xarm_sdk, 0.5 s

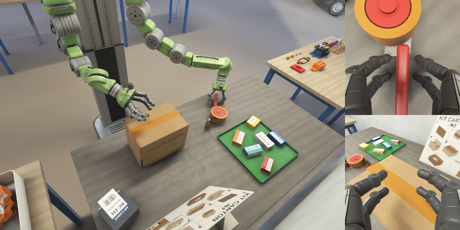R 618 -28 268, 67 58 -47, 66 -76 1, 52, tips 18 -34 146, 18 34 146, -18 34 146, -18 -35 147. L 564 502 33, 33 -33 -88, -71 -71 0, 40, tips 18 28 147, 18 -28 147, -18 -28 146, -18 28 146. Base. Camera 1169 -294 910, -55 40 -73, 53 84 7
right.set_servo_cartesian([618.4, -28.2, 268.1, 179.4, -61.9, 41.5])
right.set_gripper_position(348)
right.move_thumb(18.2, -33.5, 146.2)
right.move_index(18.4, 34.1, 146.2)
right.move_middle(-18.4, 34.4, 146.3)
right.move_ring(-18.4, -34.5, 146.8)
left.set_servo_cartesian([564.3, 501.9, 32.5, 179.7, -28.1, -44.8])
left.set_gripper_position(270)
left.move_thumb(18.5, 28.3, 146.6)
left.move_index(18.4, -27.7, 146.5)
left.move_middle(-18.4, -27.9, 146.2)
left.move_ring(-18.4, 27.6, 146.2)
base.move(0.0, 0.0, 0.0)

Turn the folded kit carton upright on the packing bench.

right.set_servo_cartesian([618.9, -30.3, 267.3, 179.5, -61.9, 41.4])
right.set_gripper_position(350)
right.move_thumb(18.2, -33.7, 146.3)
right.move_index(18.4, 34.4, 146.2)
right.move_middle(-18.4, 34.5, 146.2)
right.move_ring(-18.4, -34.2, 146.8)
left.set_servo_cartesian([563.8, 499.5, 32.9, 179.7, -28.1, -44.8])
left.move_thumb(18.5, 28.3, 146.8)
left.move_index(18.4, -28.6, 146.4)
left.move_middle(-18.4, -28.6, 146.0)
left.move_ring(-18.4, 28.3, 146.1)
base.move(0.2, 0.1, 0.0)
